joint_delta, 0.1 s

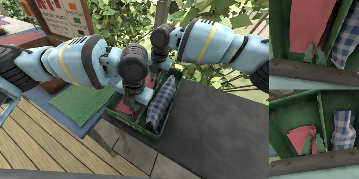R joints 130 17 -97 75 97 -87 84, 595 -78 875, 1 0 -100, -44 -90 0, 13. L joints 124 17 -87 109 93 -93 65, 423 16 875, 0 0 -100, -45 -89 0, 11. Torso joints 322. Base. Head 3 49. Camera 219 4 1220, 66 3 -75, 5 -100 0

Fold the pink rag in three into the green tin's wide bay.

R500500500500500500500511 L500500500500500500500513 E500500
